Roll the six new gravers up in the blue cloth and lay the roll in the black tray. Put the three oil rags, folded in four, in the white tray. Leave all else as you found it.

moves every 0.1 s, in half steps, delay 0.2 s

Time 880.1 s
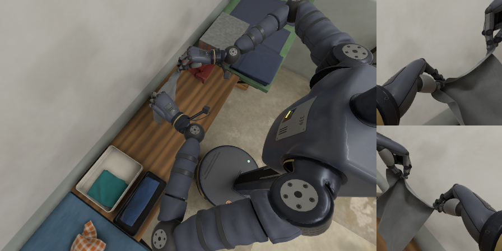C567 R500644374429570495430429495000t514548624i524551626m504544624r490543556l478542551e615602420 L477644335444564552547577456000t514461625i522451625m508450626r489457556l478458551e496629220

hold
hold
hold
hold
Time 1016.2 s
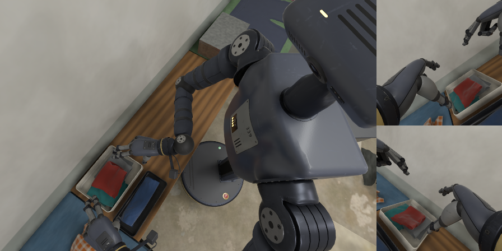C567 R456660278441579483419443513096t515488623i524606624m506606626r490540566l478539559e507658361 L441660234463582544562557446096t515512623i524394624m506394626r490460566l479461559e546654182

hold
B500500499
B497500493
B492500481
R502498504 B487500469
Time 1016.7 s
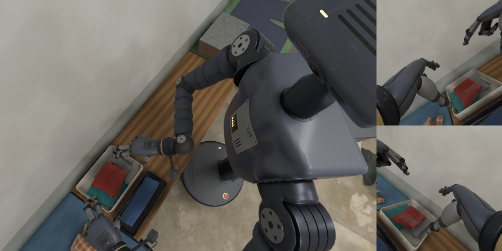C567 R456660280441579485419443515096t515488623i524606624m506606626r490540566l478539559e509658362 L440660237464582545561557445096t515513623i524394624m506394626r490460566l479461559e546654183

B482501460
R504498505 L502496504 B477501452
L502498504 B474501446
B472501440
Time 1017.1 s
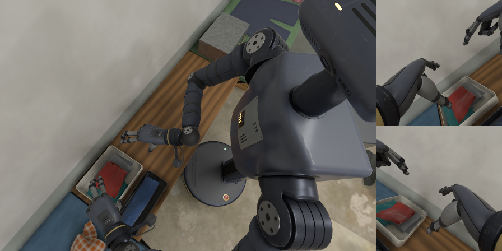C567 R463660297440579492422443525096t515488623i524606624m506606626r490540566l478539559e527658371 L442660256470582549553557437096t515513623i524394624m506394626r490460566l479461559e538654188

L502500499500502500500 B470501436
B470501434
L500498500 B471501435
B473501438
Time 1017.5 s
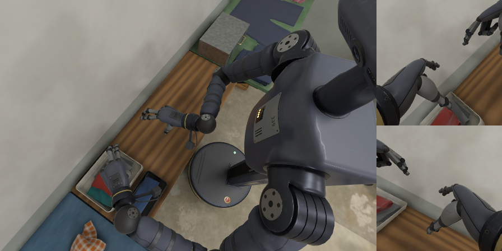C567 R481660319439579505429443541096t515488623i524606624m506606626r490540566l478539559e559658378 L451660284482582555538557427096t515513623i524394624m506394626r490460566l479461559e530654197

B476501445
B480500454
B484500464
L498502496 B489500474
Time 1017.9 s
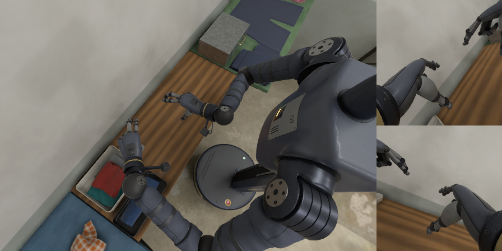C567 R498660335441579516438443553096t515488623i524606624m506606626r490540566l478539559e586658379 L463660305492582557524557421096t515513623i524394624m506394626r490460566l479461559e525654206

B495500486
R496500500 L497500497
hold
hold
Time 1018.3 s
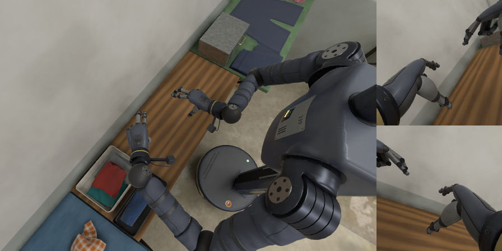C567 R503660338442579519440443556096t515488623i524606624m506606626r490540566l478539559e593658378 L466659310494582557521557421096t515513623i524394624m506394626r490460566l479461559e525654208

R502500499
hold
hold
hold
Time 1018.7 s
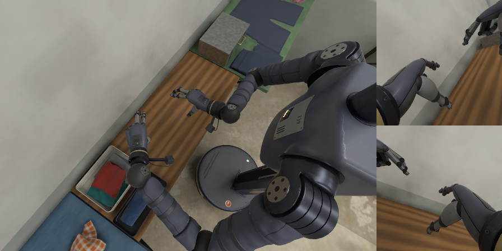C567 R503660338442579519440443556096t515488623i524606624m506606626r490540566l478539559e593658378 L466660310494582557520557420096t515513623i524394624m506394626r490460566l479461559e524654208

hold
hold
hold
hold
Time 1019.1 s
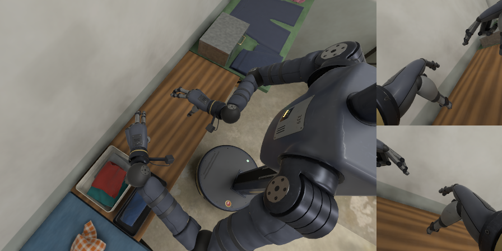C567 R503660338442579519440443556096t515488623i524606624m506606626r490540566l478539559e593658378 L466660310495582557520557420096t515513623i524394624m506394626r490460566l479461559e524654208

hold
hold
hold
hold
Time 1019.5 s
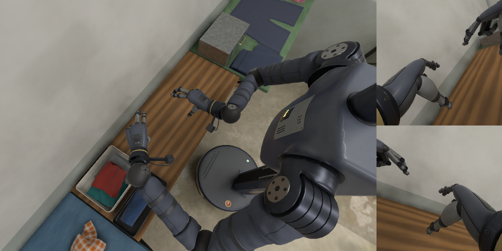C567 R503660338442579519440443556096t515488623i524606624m506606626r490540566l478539559e593658378 L466660310495582557520557420096t515513623i524394624m506394626r490460566l479461559e524654208

hold
hold
hold
hold
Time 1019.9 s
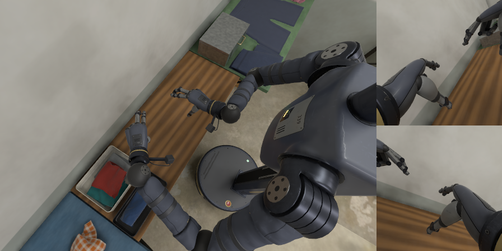C567 R503660338442579519440443556096t515488623i524606624m506606626r490540566l478539559e593658378 L466660310495582557520557420096t515513623i524394624m506394626r490460566l479461559e524654208

done
